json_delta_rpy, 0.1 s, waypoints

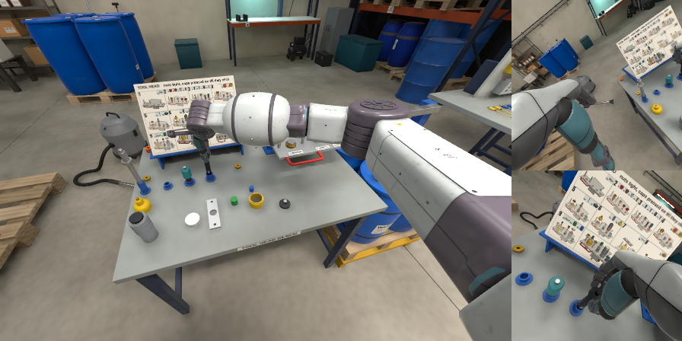R 867 34 144, -1 1 -100, 100 3 -1, 24, tips 22 35 153, 34 80 155, 8 79 155. L 636 544 433, 1 0 -100, -100 -1 -1, 119, tips 21 14 152, 30 -130 154, 6 -130 154. Base. Head -14 44. Camera 219 -20 646, 70 -18 -69, -24 -97 0

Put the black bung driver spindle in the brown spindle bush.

{"right": {"position": {"x": 0.5, "y": -0.1, "z": 1.5}, "grip": 0.08, "thumb": {"thumb_x": 1.9, "thumb_y": 22.7, "thumb_z": -6.4}, "index": {"index_x": -1.9, "index_y": -12.0, "index_z": -3.4}, "middle": {"middle_x": -0.2, "middle_y": -11.5, "middle_z": -4.4}}, "left": {"position": {"x": 0.1, "y": -0.5, "z": 0.4}, "rotation": {"roll": 0.2, "pitch": 0.3, "yaw": -0.4}, "thumb": {"thumb_x": -0.1, "thumb_y": 0.0, "thumb_z": 0.0}}, "base": {"forward": 0.1, "left": -0.5, "turn_left": 0.0}, "head": {"pan": -0.4, "tilt": 0.1}}
